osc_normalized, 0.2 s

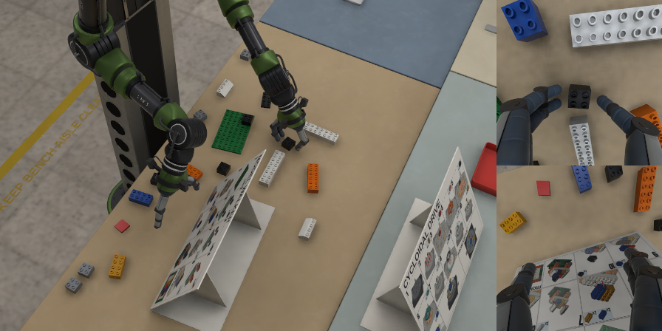R 312 -326 160, 0 0 -100, -1 100 0, 126, tips 0 -75 146, 12 74 147, -12 74 147. L 388 117 24, 0 0 -100, 100 -6 0, 52, tips 0 35 145, 12 -34 146, -12 -34 146. Base. Camera 941 -926 1536, -32 48 -82, 81 58 2

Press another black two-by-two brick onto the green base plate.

[0.000, 0.000, 0.000, 0.000, 0.000, 0.000, -1.00, 0.000, 0.000, 0.000, 0.000, 0.000, 0.000, 0.000, 0.000, 0.000, -0.001, 0.003, -0.009, 0.000, 0.000, 0.000, 0.48, 0.000, -0.075, 0.000, 0.000, 0.076, 0.000, 0.000, 0.077, 0.000, 0.000, 0.000, 0.000]
